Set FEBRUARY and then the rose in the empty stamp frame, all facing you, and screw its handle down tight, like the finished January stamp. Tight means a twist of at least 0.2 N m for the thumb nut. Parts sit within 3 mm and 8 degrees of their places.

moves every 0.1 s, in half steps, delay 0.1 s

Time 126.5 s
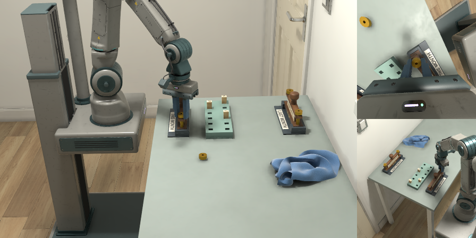C527 R494685611501600500420501559023e439572654

R497500500500620500500
R499500501501620501500
R499500501501618501500
R499500501501618501500
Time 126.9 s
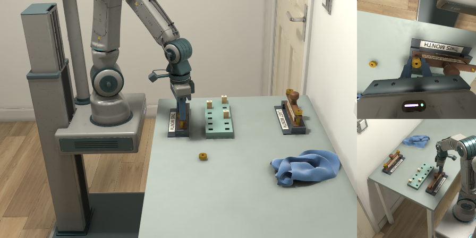C527 R494685610502600499490501600023e440573655

R497500503501620501500
R497500503501620501500e509500508
R499500504501620501500
R499500504501620501500
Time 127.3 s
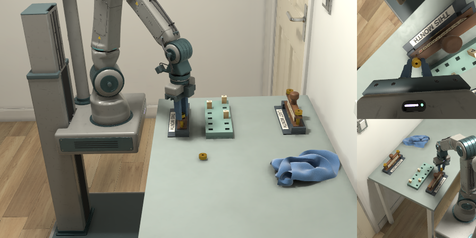C527 R494685610501600499567500574023e440573656

R499502504501620501500
R499502504503620500500
R500502506500604500500
R501500504500576500500
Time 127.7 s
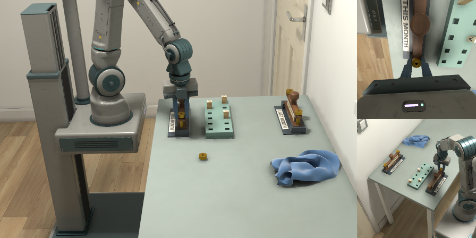C527 R494685610501600500600499500023e442573657

R501500504500554500500
R501500504501546499500
R499500504501544499500e507502510
R500502503501544499500
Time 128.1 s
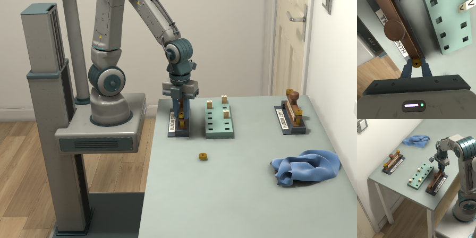C527 R494685610501600499590499457023e442573658

R501500504500544500500
R501500504501546501500
R501500504500538500500
R501502504501528499500
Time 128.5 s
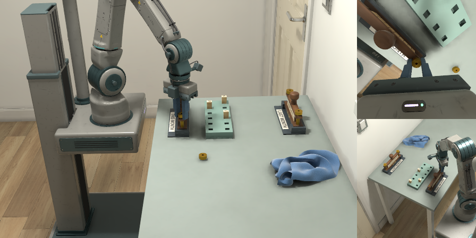C527 R494685610501600499573499431023e444573660

R500500503501520499500
R501500504501516499500
R501500504500516500500
R500500503500516500500
